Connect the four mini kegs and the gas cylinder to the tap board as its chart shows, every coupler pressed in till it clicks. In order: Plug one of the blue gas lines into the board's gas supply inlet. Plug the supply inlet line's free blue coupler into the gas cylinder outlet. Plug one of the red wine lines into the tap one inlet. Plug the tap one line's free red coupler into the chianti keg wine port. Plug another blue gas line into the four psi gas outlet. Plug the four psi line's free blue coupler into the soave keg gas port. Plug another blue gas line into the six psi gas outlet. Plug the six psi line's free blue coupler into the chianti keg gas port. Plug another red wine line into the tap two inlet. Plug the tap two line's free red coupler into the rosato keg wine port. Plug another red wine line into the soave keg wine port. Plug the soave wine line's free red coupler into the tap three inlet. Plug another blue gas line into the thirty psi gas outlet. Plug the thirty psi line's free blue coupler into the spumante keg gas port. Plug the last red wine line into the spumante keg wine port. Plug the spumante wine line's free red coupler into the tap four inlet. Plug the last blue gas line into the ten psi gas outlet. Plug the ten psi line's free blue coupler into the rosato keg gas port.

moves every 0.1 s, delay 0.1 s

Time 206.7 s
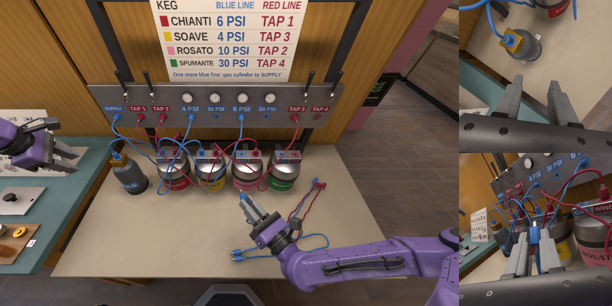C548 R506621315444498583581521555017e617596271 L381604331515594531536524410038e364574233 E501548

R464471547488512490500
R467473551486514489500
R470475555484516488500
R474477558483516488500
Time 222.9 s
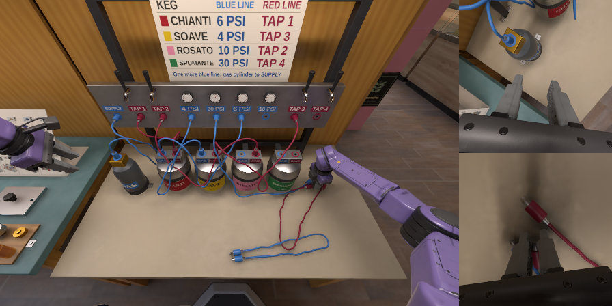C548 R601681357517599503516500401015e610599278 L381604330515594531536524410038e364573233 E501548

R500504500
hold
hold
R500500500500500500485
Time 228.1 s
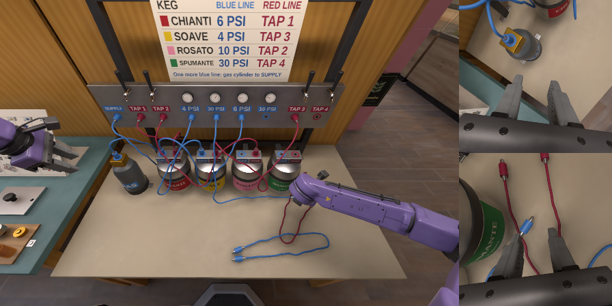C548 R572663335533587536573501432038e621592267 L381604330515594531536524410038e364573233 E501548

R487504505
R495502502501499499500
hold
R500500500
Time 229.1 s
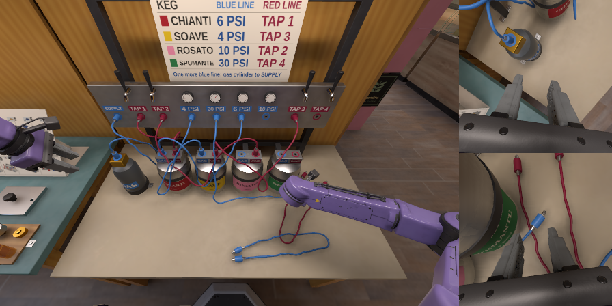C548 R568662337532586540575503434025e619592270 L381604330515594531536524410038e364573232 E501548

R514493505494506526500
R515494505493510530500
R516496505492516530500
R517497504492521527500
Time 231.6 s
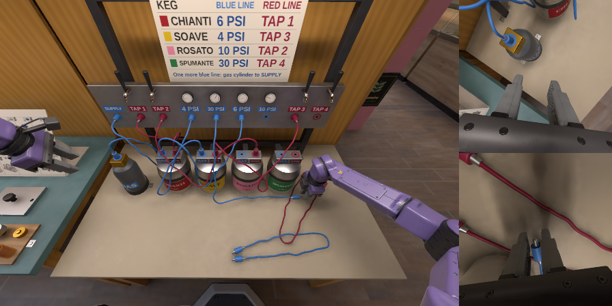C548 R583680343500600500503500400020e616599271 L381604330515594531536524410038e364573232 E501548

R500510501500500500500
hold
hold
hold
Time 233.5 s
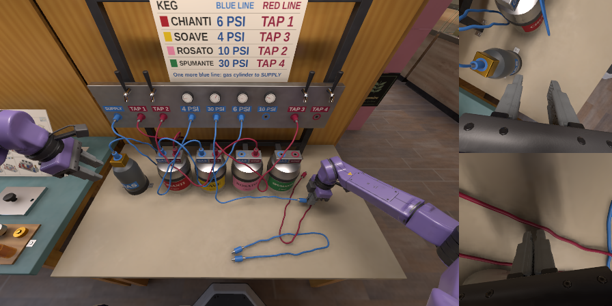C548 R587677333491599487490486401007e621595266 L405611325523595520528513405038e364573237 E501548

R494487475478510511500 L571528485498511494500
R492485476478509511500 L571528486500511494500
R490483476477507511500 L571529487502511494500
R488481477478506510500 L571529487504512493500
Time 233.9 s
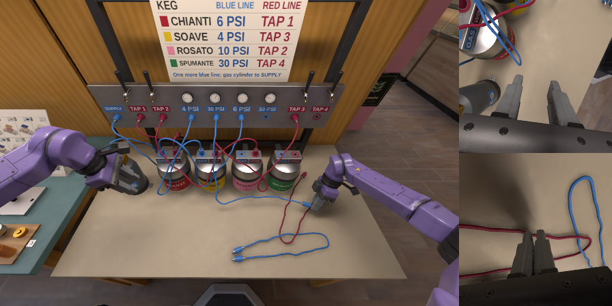C548 R586673325477591467482462409007e620595267 L427620320530594514517509402038e365574242 E501548

R488480479479505509500e496500505 L571529488505513493500e507509532
R489481482482504508500e496502505 L571528489507513493500e510513536
R491484485486503506500 L571528489508513493500
R494488489490502504500 L571528490510513493500
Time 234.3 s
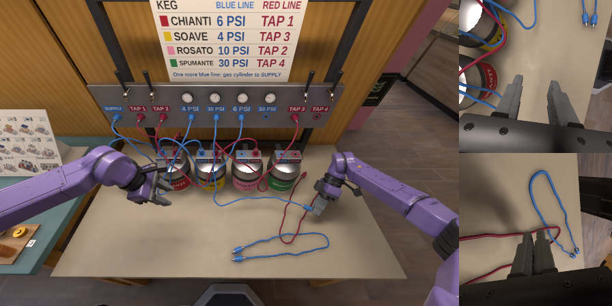C548 R581665317463575446483437424007e619595270 L456632315540591514501514401038e369577258 E501548

R497493493494501502500 L571528490512513492500
L570528491513514492500
L570527492515514492500e530528541
L570526493517514492500e535532539
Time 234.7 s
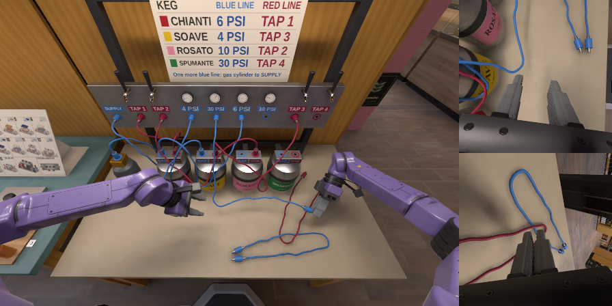C548 R580663314460570441483431429007e618595270 L478641312549585517488526404038e375582270 E501548

L570525493519513492500e538537534
L569523493521513492500e541540528
R500500499 L568522495523512491500e544544521
L568521496525512491500e545547514
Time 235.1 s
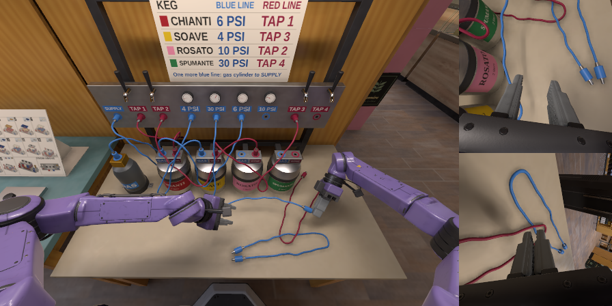C548 R580663314460570441483431429007e618595270 L506652309561574527475551418038e393599285 E501548

L567519497527511491500e546549506
L565516498529510491500e546550497
L562513499530508491500e545551488
L558511499532506491500
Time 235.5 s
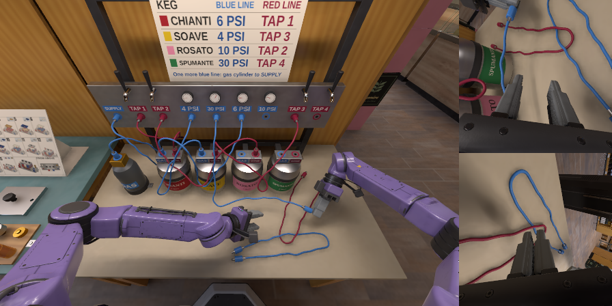C548 R580663314460570441483431429007e618595270 L530659308573556539472577443038e410616286 E501548

L553508500532504491500
L547505500532502491500
L541502502531500492500
L535500502530499493500
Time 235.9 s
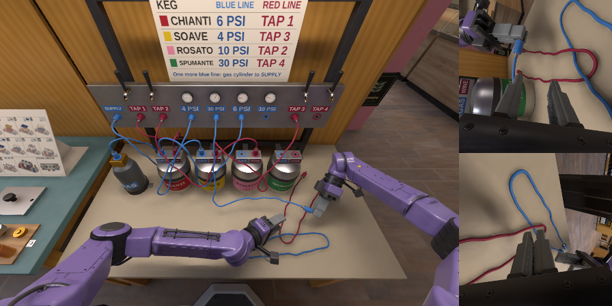C548 R580663314460570441483431429007e618595270 L549661308580530552479595478038e424632276 E501548

L527498503526498495500
L520497503522497496500e526516477
L514497504517497497500e521509485
L510497504513498497500e516505491
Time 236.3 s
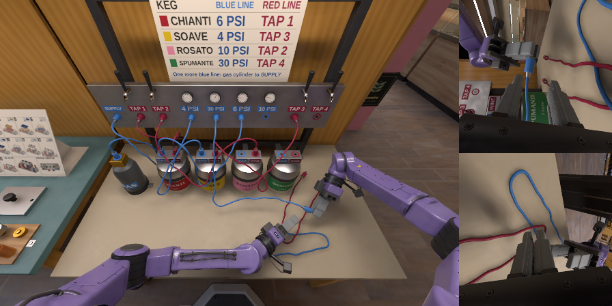C548 R580663314460570441483431429007e618595270 L559660310580507560485599508038e435638267 E501548

L506498503
hold
hold
hold
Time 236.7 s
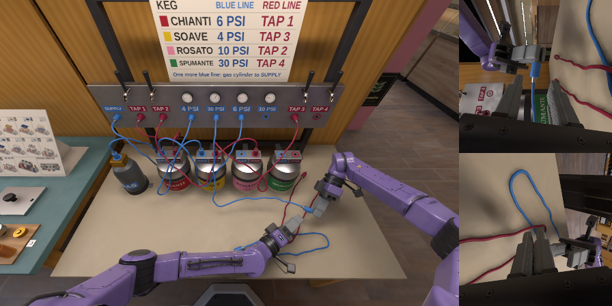C548 R580663314460570441483431429007e618595270 L561660310579501561487598516038e437639267 E501548

hold
Le501495510
Le501491517
L501500501501498500500e505490516
L505500503501496500500
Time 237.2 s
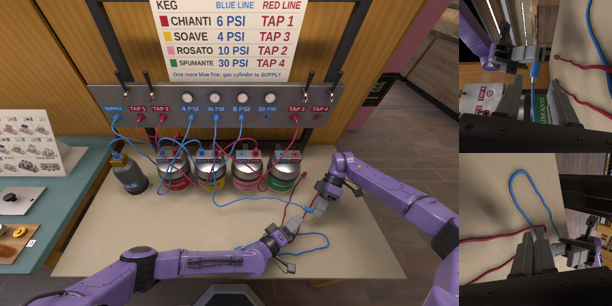C548 R580663314460570441483431429007e618595270 L561660310579500561487598516038e438636271 E501548

L509500506501492499500
L514499511501489498500
L516499515501488497500
L518499517501492498500
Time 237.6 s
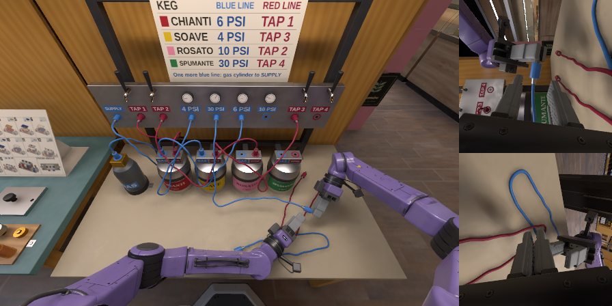C548 R580663314460570441483431429007e618595270 L564660313574499567487598516038e443637270 E501548

L516499517
L513499514
L509499510
L506500506
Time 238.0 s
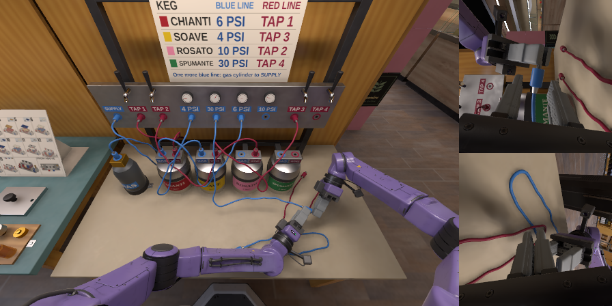C548 R580663314460570441483431429007e618595270 L570660319569496573488598516038e454635270 E501548

L504500504
L502500502
hold
hold
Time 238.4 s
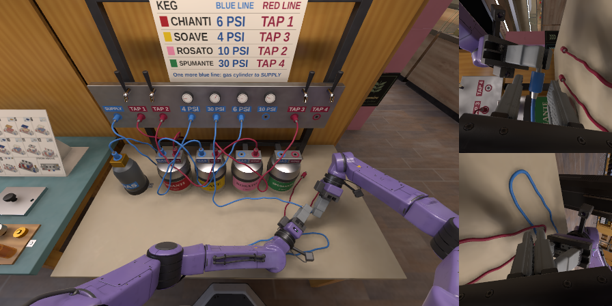C548 R580663314460570441483431429007e618595270 L572660320569497572488598516038e455634270 E501548

L500500500500499500462
hold
hold
hold
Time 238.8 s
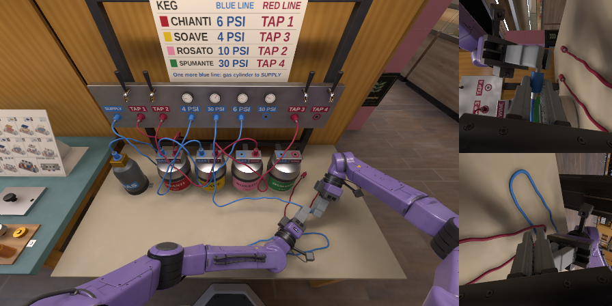C548 R580663314460570441483431429007e618595270 L572660320568497573488598516017e456634270 E501548

hold
hold
R500500500500501500531
hold
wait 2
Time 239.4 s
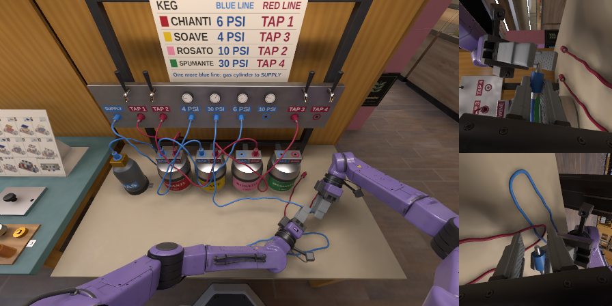C548 R580663314460570441483431429038e618595270 L572660320568497573488598516017e456634270 E501548

R501497502
R505492505
R512484509501499500500
R521475512501497500500
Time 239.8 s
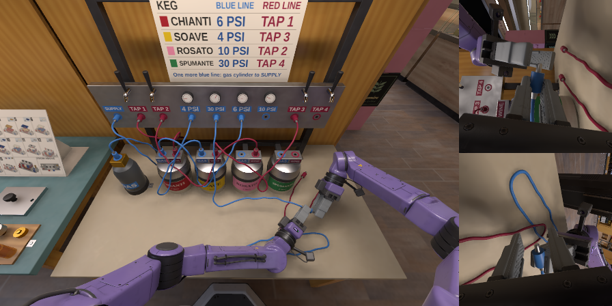C548 R582661316460570441483431429038e619594270 L572660320568497573488598516017e456634270 E501548

R530469512504491499500
R536467508508481498500
R538468504512473498500
R537470502514468499500
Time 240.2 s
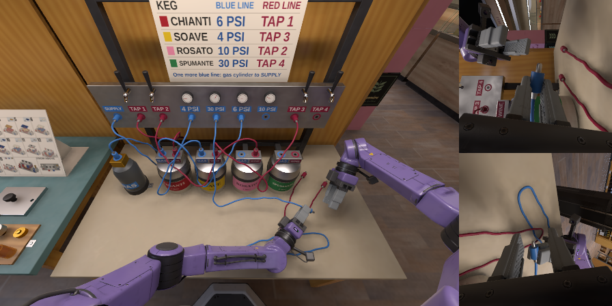C548 R592651319469575441493437423038e619588271 L572660320568497573488598516017e456634270 E501548

R535471501513467500500
R533472500512466501500
R530472500511465502500
R527471500511465503500
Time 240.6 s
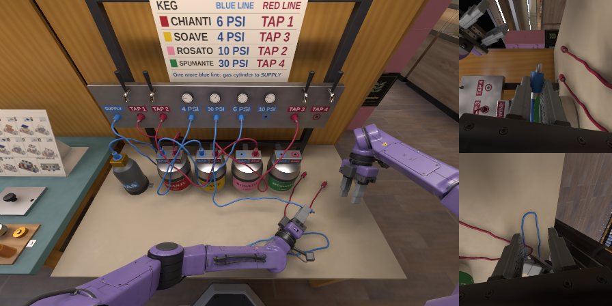C548 R606639319495585448531452418038e624577267 L572660320568497573488598516017e456634270 E501548

R524471501511465505500
R521471501510466506500
R519472502510465507500
R517472503510466507500
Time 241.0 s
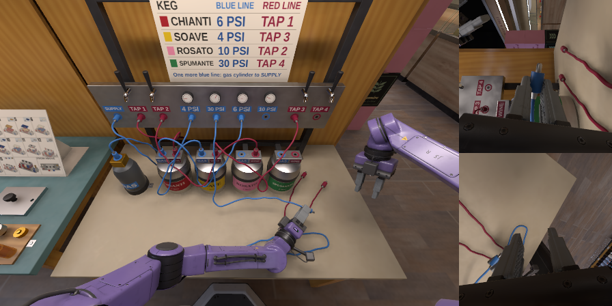C548 R615629320508592461567466434038e627571260 L572660320568497573488598516017e456634270 E501548

R514472504510466508500
R511472504511466509500
R509472505512466509500
R507473506513467509500
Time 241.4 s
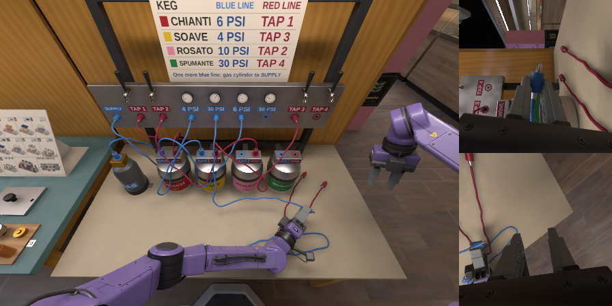C548 R619618321511597479592482466038e630569251 L572660320568497573488598516017e456634270 E501548

R504474507514468509500
R502476508516469509500
R500477509518470509500
R499479509519471509500
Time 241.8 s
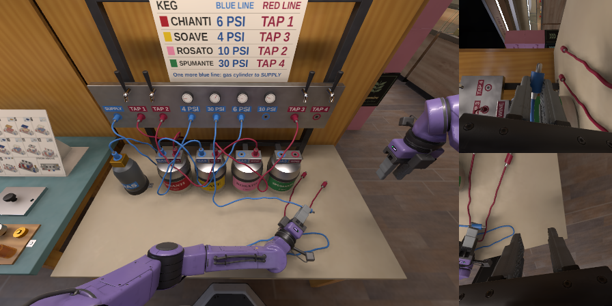C548 R620611324505600499600495498038e632570244 L572660320568497573488598516017e456634270 E501548

R497482509520473508500
R496487508519476507500
R496491507517481506500
R497496505513486505500
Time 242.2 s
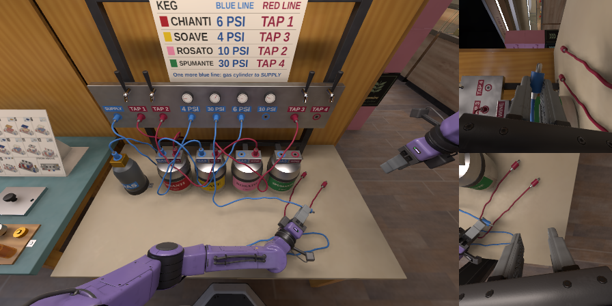C548 R619604327491597525594500533038e633574234 L572660320568497573488598516017e456634270 E501548

R498499503509491503500
R499500501505495502500
hold
hold
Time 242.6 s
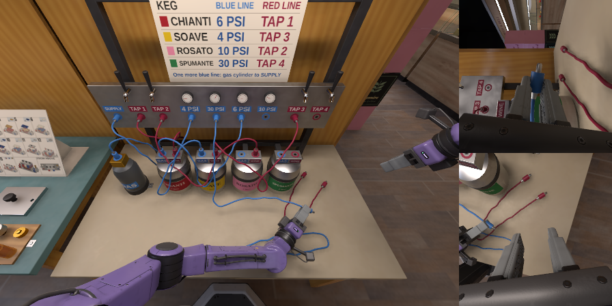C548 R619604328486594531591500541038e633576231 L572660320568497573488598516017e456634270 E501548

hold
L499494496502502500500e494503500
L498487493504504501500e488503502
L497479487509508502500
L496472483514512503500
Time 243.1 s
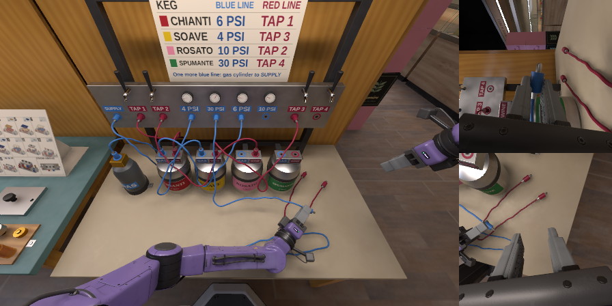C548 R619604328485594531591500541038e633576231 L572657319570495571487597519017e452635271 E501548

L495463478520515504500
L493455475524517505500e468489522
L491449474527516506500
L489446476528513506500
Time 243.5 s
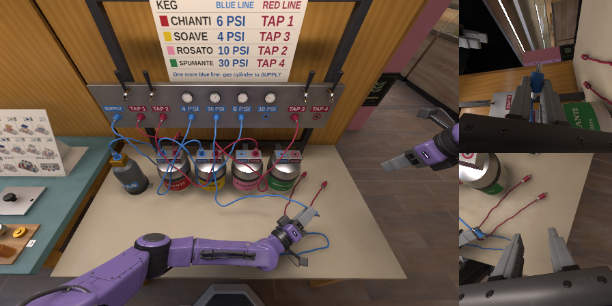C548 R619604328485594531591500541038e633576230 L570643311583484554487589544017e441631278 E501548

L488444482529510507500
L487443489529506508500e474480521
L486443499529502509500e476479519
L485445510528498510500
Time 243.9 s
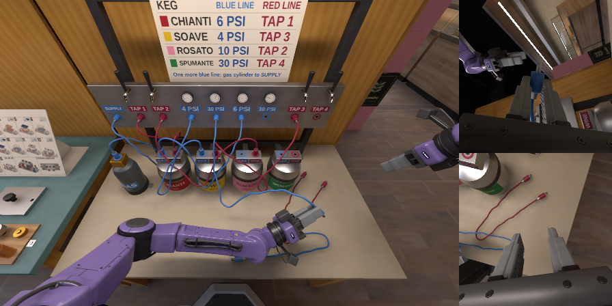C548 R619604328485594531591500541038e633576231 L565623305590477538486566574017e432624286 E501548

L485451524525493512500
L487459536521489514500
L489470547515484517500
L490480555510480519500
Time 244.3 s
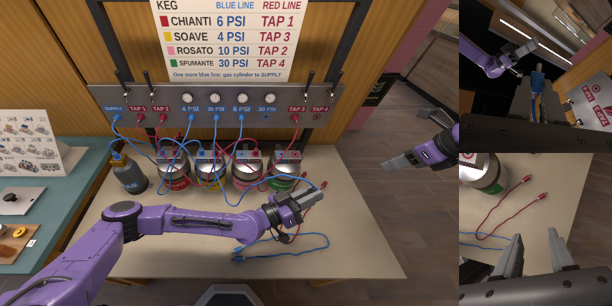C548 R619604328486594531591500541038e633576231 L560606314590480539471538588017e427610296 E501548

L490492558505477520500
L490500559501476520500e515454519
L490508558498475521500e521460514
L491512556495474520500e527466510
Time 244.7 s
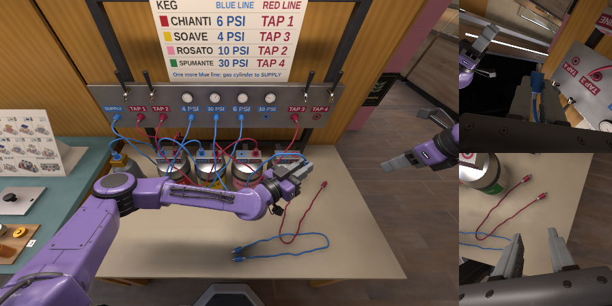C548 R619604328486594531591500541038e633576231 L557603332581494559444524579017e429596302 E501548

L491518554493473520500e533470507
L490522551492474519500e537477504
L491524545492476518500e536485500
L492525537493480515500e534491498
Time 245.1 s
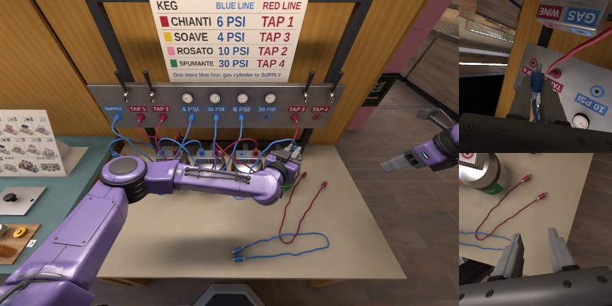C548 R619604328486594531591500541038e633576231 L553609354553519582416509553017e443584305 E501548

L493522528494485511500e528496497
L494519519496489507500
L497511511498493504500
L499506504499497502500
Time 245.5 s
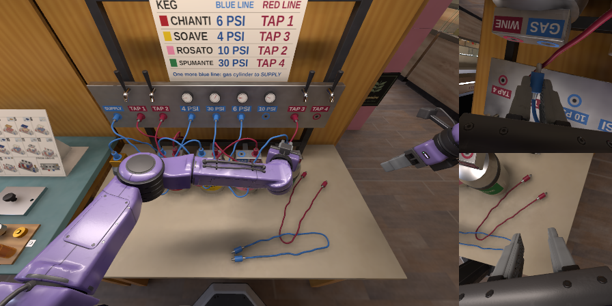C548 R619604328486594531591500541038e633576231 L551617364535530589407500536017e451583304 E501548

hold
hold
hold
L499506500
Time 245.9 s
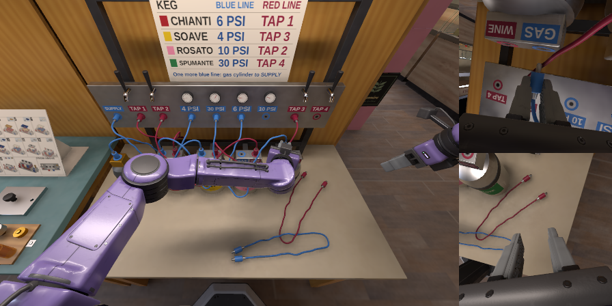C548 R619604328486594531591500541038e633576231 L551618365533531589406499535017e452583304 E501548

L499511501
L500513501500500499500
L500510500
L500507500
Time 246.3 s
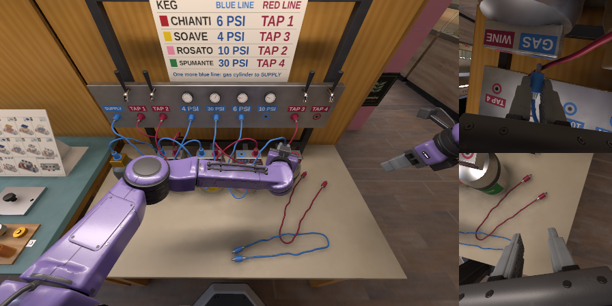C548 R619604328486594531591500541038e633576231 L551621365533531589406500535017e452585303 E501548

L500506500
L500506500
L500506500
hold
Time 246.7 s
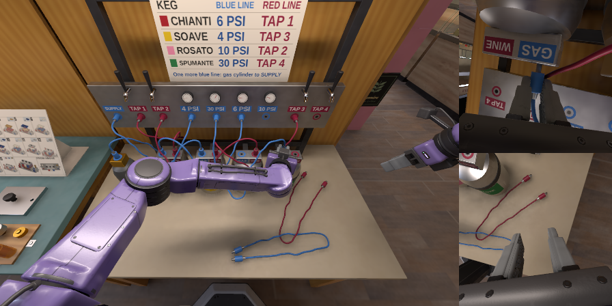C548 R619603328486594532591500541038e633576231 L551623365533531589406500534017e453586303 E501548

L501504501499501500500
hold
hold
hold
